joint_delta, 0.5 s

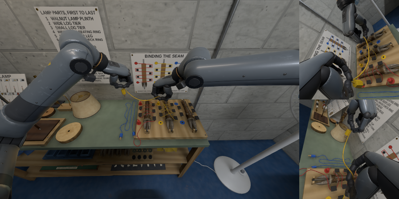R joints 122 78 -105 130 104 -39 20, 496 -53 982, 0 0 -100, 60 80 0, 0, tips 16 40 107, 24 49 108, 6 45 63, -14 43 56. L joints 50 59 -18 127 79 -85 0, 531 122 1031, 25 8 -97, -48 88 -5, 0, tips 16 -40 108, 24 -50 109, 6 -45 63, -14 -43 56. Torso joints 520. Base. Head 0 40. Camera 135 0 1285, 77 0 -64, 0 -100 0

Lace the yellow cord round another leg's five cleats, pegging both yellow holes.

Rt502506497i499494496m500500500r500499500 Lt502493496i499507495m500500500r500500500 B500500500
